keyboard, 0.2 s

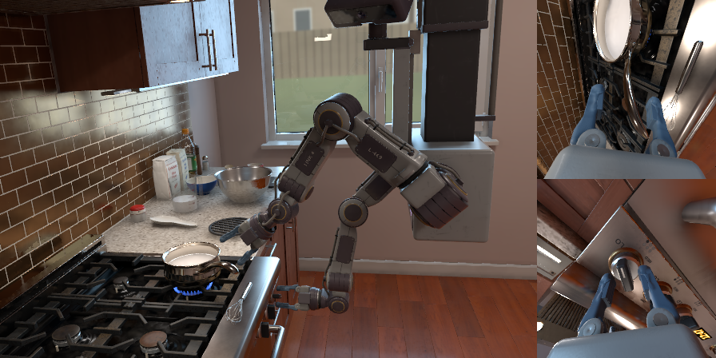R -4 730 1268, -98 -1 20, -11 87 -47, 32. L -117 478 1079, -74 64 22, 58 77 -29, 58. Base. Camera 1548, -2 27 96, 100 6 0

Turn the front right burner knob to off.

R> a1 L> a1 f2
